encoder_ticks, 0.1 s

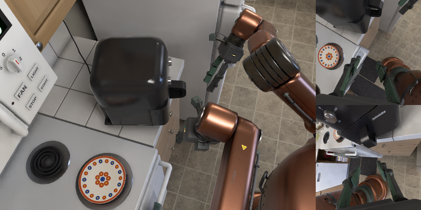R joints 144 22 126 125 70 90 66, 494 -380 145, 30 54 -79, 35 -83 -44, 60. L joints 134 47 -82 112 118 -76 18, 496 -78 245, 22 -14 -96, -95 -26 -18, 58. Torso joints 313. Camera 437 237 1066, 22 -44 -87, -95 -32 -7
3690,2294,3477,3471,2839,3075,2799,60,3574,2583,1119,3320,3387,1189,2248,58,313

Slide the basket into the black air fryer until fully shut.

done
